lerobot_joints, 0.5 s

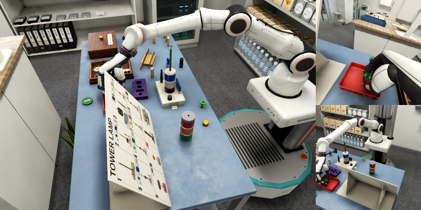R joints 18 57 48 18 52 -33, 897 -131 40, 4 34 -94, 99 -14 -1, 19, tips 21 45 176, 34 86 178, 8 87 178, -15 61 80, -31 59 72. Torso joints 355. Base. Camera 862 634 710, -16 -68 -71, -97 24 -2
{"j1.pos": 17.6, "j2.pos": 56.6, "j3.pos": 48.0, "j4.pos": 18.0, "j5.pos": 51.6, "j6.pos": -33.1, "grip.pos": 14, "thumb_x.pos": 21.4, "thumb_y.pos": 45.5, "thumb_z.pos": 176.4, "index_x.pos": 33.9, "index_y.pos": 85.9, "index_z.pos": 177.9, "middle_x.pos": 8.4, "middle_y.pos": 86.6, "middle_z.pos": 178.0, "ring_x.pos": -14.6, "ring_y.pos": 61.2, "ring_z.pos": 79.6, "little_x.pos": -31.1, "little_y.pos": 59.2, "little_z.pos": 72.3, "t1.pos": 355.4, "forward.pos": 0.0, "left.pos": 0.0, "turn_left.pos": 0.0}

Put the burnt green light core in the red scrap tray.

{"j1.pos": 17.5, "j2.pos": 57.1, "j3.pos": 49.4, "j4.pos": 19.6, "j5.pos": 49.4, "j6.pos": -33.8, "grip.pos": 3, "thumb_x.pos": 21.8, "thumb_y.pos": 55.4, "thumb_z.pos": 173.5, "index_x.pos": 32.9, "index_y.pos": 80.8, "index_z.pos": 176.4, "middle_x.pos": 9.1, "middle_y.pos": 81.8, "middle_z.pos": 176.2, "ring_x.pos": -15.0, "ring_y.pos": 61.7, "ring_z.pos": 79.1, "little_x.pos": -30.4, "little_y.pos": 59.1, "little_z.pos": 72.3, "t1.pos": 355.2, "forward.pos": -0.1, "left.pos": 0.2, "turn_left.pos": 0.0}
